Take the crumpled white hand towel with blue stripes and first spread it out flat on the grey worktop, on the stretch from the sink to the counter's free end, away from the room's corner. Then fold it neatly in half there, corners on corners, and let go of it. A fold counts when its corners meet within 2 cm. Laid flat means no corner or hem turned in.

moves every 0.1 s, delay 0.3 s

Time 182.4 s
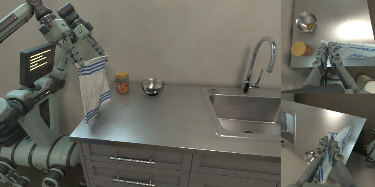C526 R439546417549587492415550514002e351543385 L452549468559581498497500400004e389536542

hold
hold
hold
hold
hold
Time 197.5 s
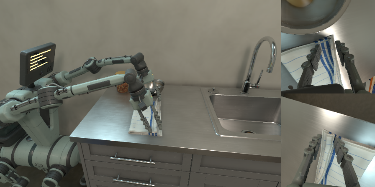C526 R513613403538592493408539510042e407578407 L519613468539592493591460489047e425577515

R483468504500500495500 L482468500499500496500
R476466506500500497500e475474486 L475466501499500497500
R469465508e473473488 L468465502
R465465510 L464465502
R467468510 L466468501e480476510
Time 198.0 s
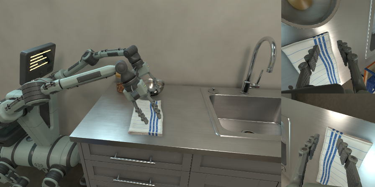C526 R508598404548587492413549509049e395565397 L513598468548587492587451490050e418562527

R472473508501500502500 L471474501e483481506
R480481506 L479481501501500502500e489489504
R487489504 L487488500e494493501
R494496502 L494495499e497497500
hold
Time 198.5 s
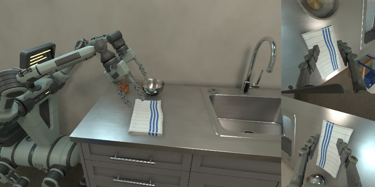C526 R491581409548587492413549510049e383555393 L495581469549587492586451490050e409550533

hold
hold
hold
hold
hold
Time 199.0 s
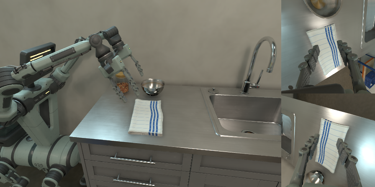C526 R488579410548588492413548510049e382554392 L493578469548588492587452490050e408549533

hold
hold
hold
hold
hold
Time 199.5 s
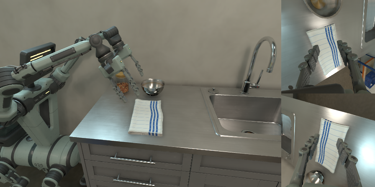C526 R488579410548588492413548510049e382554392 L493578469548588492587452490050e408549533

hold
hold
hold
hold
hold
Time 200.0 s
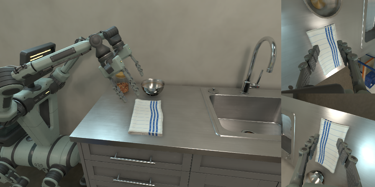C526 R488579410548588492413548510049e382554392 L493578469548588492587452490050e408549533

done
